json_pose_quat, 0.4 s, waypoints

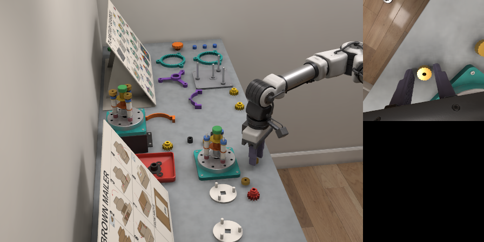R 555 -216 824, 0 0 -100, 65 76 0, 34. Base. Camera 900 930 1740, -9 -83 -55, -99 12 -3
{"arm": {"position": [0.555, -0.216, 0.824], "rotation": [0.001, -0.349, -0.937, 0.002], "gripper": 0.034}, "base": [0.000, 0.000, 0.000]}

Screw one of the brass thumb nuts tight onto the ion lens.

{"arm": {"position": [0.555, -0.216, 0.816]}}
